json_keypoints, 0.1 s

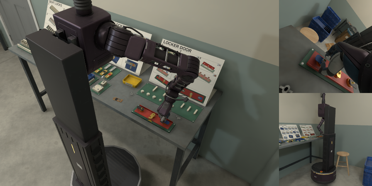R 268 -278 842, 0 0 -100, -100 -5 0, 14, tips 14 21 91, 15 57 92, 5 38 54, -9 35 49, -18 34 44. Base. Camera -435 -694 1803, 55 48 -68, 65 -76 0
{"arm": {"points": [268.8, -277.7, 962.3, 285.3, -277.4, 842.2, 251.7, -279.1, 842.3], "thumb": [14.5, 20.8, 90.7], "index": [14.6, 56.6, 91.5], "middle": [5.4, 37.6, 54.4], "ring": [-8.6, 34.8, 48.6], "little": [-18.2, 34.4, 44.1]}, "base": [0.0, 0.0, 0.000]}

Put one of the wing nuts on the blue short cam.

{"arm": {"points": [268.0, -276.9, 959.8, 277.7, -277.0, 839.8, 257.7, -278.1, 839.9], "thumb": [14.7, 24.2, 89.4], "index": [15.3, 51.8, 90.0], "middle": [5.4, 37.6, 54.3], "ring": [-8.6, 34.9, 48.4], "little": [-17.9, 34.4, 44.1]}, "base": [0.0, 0.0, -0.001]}
